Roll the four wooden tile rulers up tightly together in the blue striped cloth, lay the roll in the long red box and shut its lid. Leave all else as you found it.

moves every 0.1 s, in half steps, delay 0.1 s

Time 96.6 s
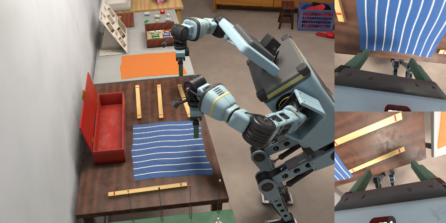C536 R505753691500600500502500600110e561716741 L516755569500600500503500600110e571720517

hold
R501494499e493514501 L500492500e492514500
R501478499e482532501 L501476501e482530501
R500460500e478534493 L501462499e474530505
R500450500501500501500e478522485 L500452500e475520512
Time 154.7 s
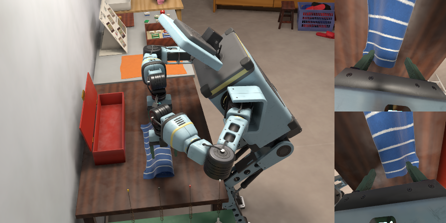C536 R478777610500600500400500493085e468728686 L482776547500600500600500507084e532732490

R499554501 L500554500
R500548500 L500548500
R500538500500500500481 L500538500501502501482
R497522500 L497522500
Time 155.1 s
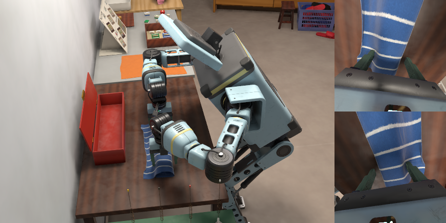C536 R478787610500600500400500493084e468734686 L481786547500600500600500506079e533735489

R494508500 L496508498
hold
L499500501500500500497
R500500500500500500490 L500500500500500500490
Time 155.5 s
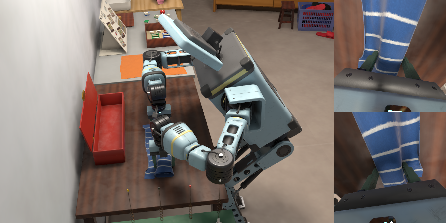C536 R477788610500600500400500493066e468735687 L481787547500600501600500506064e532735489

R500500500500500500490 L500500500500500500490
R500500500500500500490 L500502500499500499490
L500502500499500499490
L500502500500500500500
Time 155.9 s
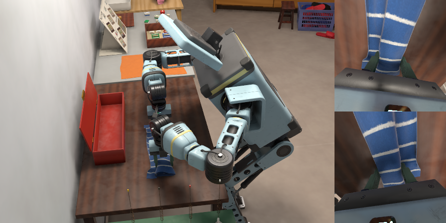C536 R477788610501600500400501493054e468735687 L481787547500600500600500506054e532735490

hold
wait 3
R500482500 L500484500
R499464501 L500466500
R488450505e500468508 L488450505
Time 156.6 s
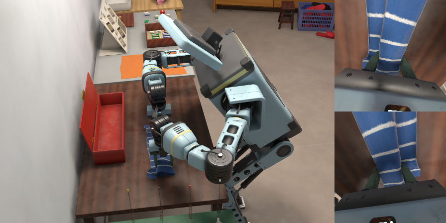C536 R478786610501600500400501493054e468733686 L482785547501600500600498506054e532735490

R475444515e501462516 L475444515e476478509
R461432528499502501500 L461432528e457466521
R456422544 L457422542
R445436562 L447434560500500503500
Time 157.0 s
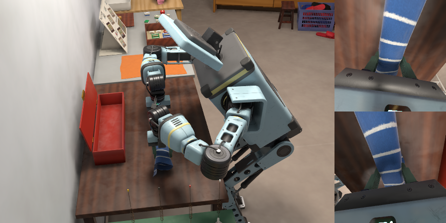C536 R475773614501600500400501493054e468725692 L478772552501600500600499506054e524729494

R433458575 L435458574500498503500
R422480583500500500500 L427480583
R420492587 L424492586500498503500e415482573
R422498586500500503500 L426498585
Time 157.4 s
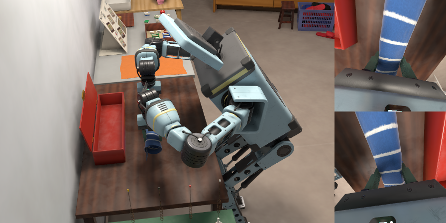C536 R462765630501600500400501492054e470724708 L467764568502600500600498507054e505725507

R426500582500500503500 L432500579
R439500564 L444502563501498504500
R453500543500500503500 L457500542
R479500522 L481498520
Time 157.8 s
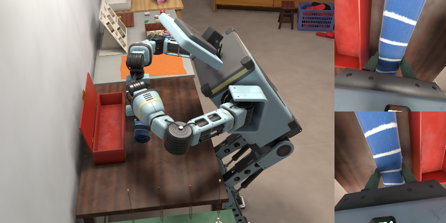C536 R450765645501600500400501491054e472726718 L455765583502600500600498508054e495724519

hold
hold
R518494502
hold
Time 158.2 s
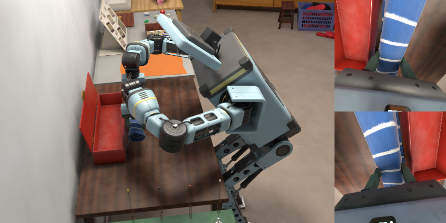C536 R446765646498600499400498491054e472726719 L451765584499600501600501509054e494724520

hold
hold
hold
hold
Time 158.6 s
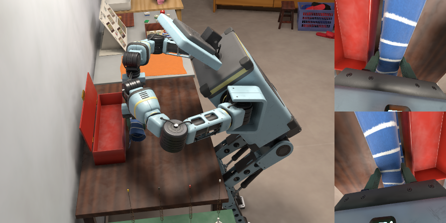C536 R446765647499600499400499491054e472726719 L452765584499600501600501509054e494724520

L511498500
hold
hold
hold
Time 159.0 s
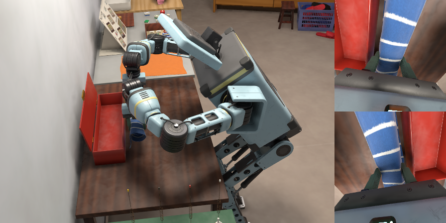C536 R446765647499600499400499491054e472726719 L452765584499600501600501509054e494724520

L511498500499500499500
hold
hold
hold
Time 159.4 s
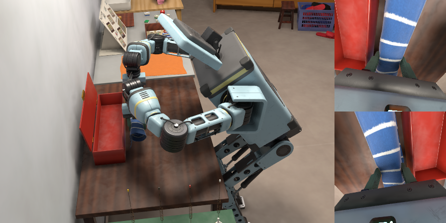C536 R447765647499600499400499491054e472726719 L452765585499600501600501509054e494724520

hold
hold
hold
hold
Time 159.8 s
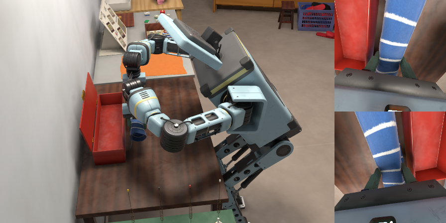C536 R447765647499600499400499491054e472726719 L452765585499600501600500509054e494724520

hold
hold
hold
hold
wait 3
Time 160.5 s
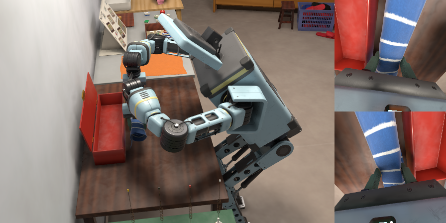C536 R447765647499600499400499491054e472726719 L452765585500600501600500509054e494724520

R503498500500500500500 L503498500500500500500
hold
hold
L506498500
R506498500500500500507 L506498500500500500507
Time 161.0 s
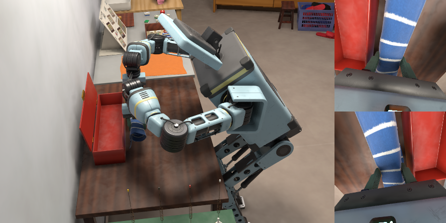C536 R447765647499600499400499491054e472726719 L452765585500600501600500509054e494724520

hold
hold
hold
hold
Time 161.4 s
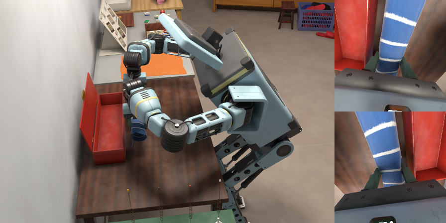C536 R447765647499600499400499491055e472726719 L453765585500600501600500509055e494724520

hold
hold
hold
hold
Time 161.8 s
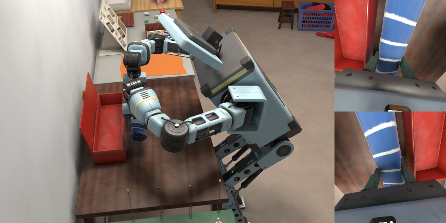C536 R447765647499600499400499491055e472726719 L453765585500600501600500509055e494724520

hold
hold
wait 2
R497500500 L497498500
R483498499501502499500 L482498498499502499500
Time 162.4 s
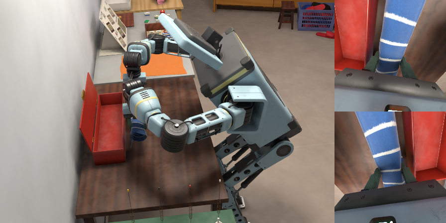C536 R447765647499600499400499491055e472726719 L452765585500600501600500509055e494724520

R463498496 L461496496
R435496495 L432498492
R412496494500500500500 L413498491
R407498493 L407498491
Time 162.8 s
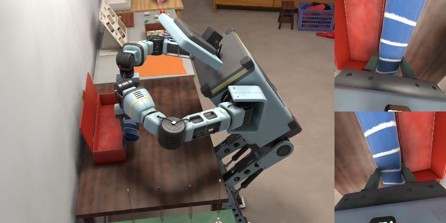C536 R434764645500600500400500492055e470726712 L439764583501600501600499508055e490724527

R414502495 L415502491
R434512496 L435514492
R456524497 L456526494
R475540499 L475540496
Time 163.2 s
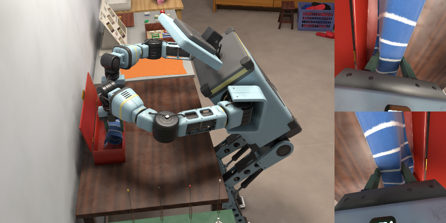C536 R420767644501600500400501492055e469727702 L425767582501600501600499508055e485726536

R484550501 L483550497
R482548501 L483548497
R475538499 L476540495499500501500
R473538500 L473538495
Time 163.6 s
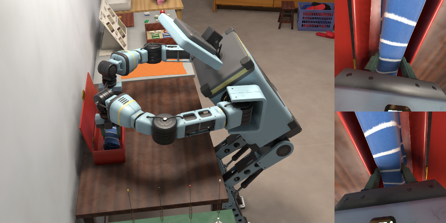C536 R416777644500600500400500491055e468732700 L420776582500600500600500508055e484731539

R473540500 L475542496
R480536502 L480536496
R486526502501500501511 L486528497499500501512
R493514501 L494516497
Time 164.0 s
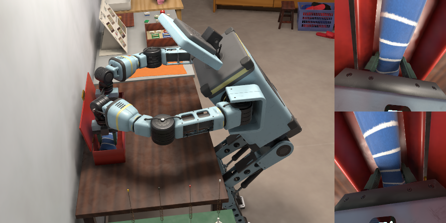C536 R411785643500600500400500491057e468735696 L416784581500600500600500508056e483734542

R500506500
L503502500
R501498501 L501498501
R501478501 L500480500
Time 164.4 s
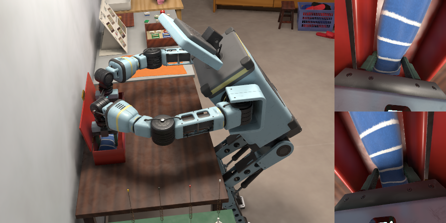C536 R411785644500600500400500491066e468735696 L416785581500600500600500508067e483735542

R503454500 L500458500e499472499
R503432500e499460499 L503436500
R504422502e500450494 L506422500
R507418505e504452502 L504418502
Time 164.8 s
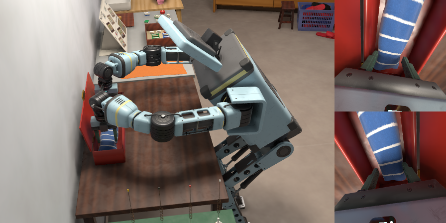C536 R411772644499600500400500491066e468728696 L416772581500600500600500508067e483727542

R517436512499500499500 L507434502
R533456532 L510452502503494503500
R552474553 L514464503505486506500
R568486571 L525466504508478509500
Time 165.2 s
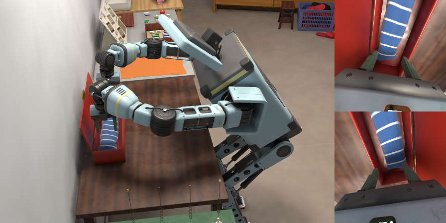C536 R418762650500600500400500491066e469724706 L419761582497600501599502513067e484722540

R575486578e527496609 L532460506511472512522
R576486579e538482609 L538456506512470513500
R576486579e543482602 L536454510512470513500
R578492578e547494592 L529456514512470513500
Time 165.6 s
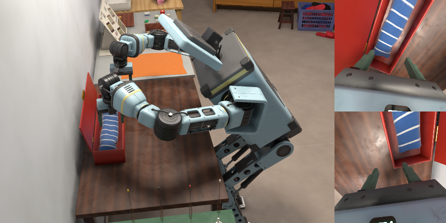C536 R434759667499600500400499492066e477722729 L426752583487599508593510535089e489720530

R576486577 L516448520512470513500
R576488579 L505464520509474510500
R576486579 L496472520509476510500
R576488579 L489480518509474510500
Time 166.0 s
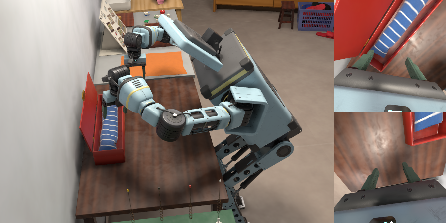C536 R450756684499600500400499492066e489723748 L428743587476596512583514554089e491717527

R576488579 L485480516509472513500
R573488577 L484482518511470515500
R569488569 L481482520514468515500
R554490556e563502542 L474480524512468513500e497484514
